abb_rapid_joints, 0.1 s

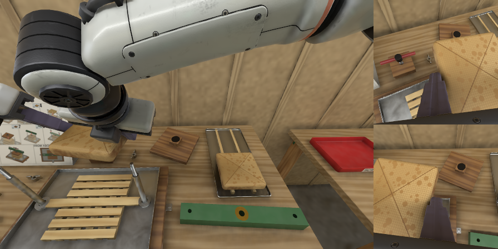R joints 126 -6 -99 95 90 -73 109, 440 139 1045, 56 13 -82, -3 -98 -18, 0. L joints 138 83 -118 120 -79 70 25, 464 310 1043, 49 -29 -82, -26 -95 18, 0. Torso joints 316. Base. Head 0 38. Camera 157 1 1297, 79 0 -62, 0 -100 0
T_ROB_R: MoveAbsJ [126.3,-6.0,-99.1,95.5,89.7,-73.2,108.6], vmax, fine, tool0;
T_ROB_R: g_MoveTo 0.0;
T_ROB_L: MoveAbsJ [137.9,82.6,-117.5,119.5,-78.8,69.9,25.3], vmax, fine, tool0;
T_ROB_L: g_MoveTo 0.0;
Set_torso [315.5];
Set_base [0.0,0.0,0.0];
Set_head [0.1,38.0];

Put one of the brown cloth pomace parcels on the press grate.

T_ROB_R: MoveAbsJ [126.3,-5.7,-98.7,95.8,88.8,-71.9,108.9], vmax, fine, tool0;
T_ROB_L: MoveAbsJ [137.8,82.6,-117.3,119.9,-77.4,69.2,24.9], vmax, fine, tool0;
Set_base [-1.5,0.0,1.0];
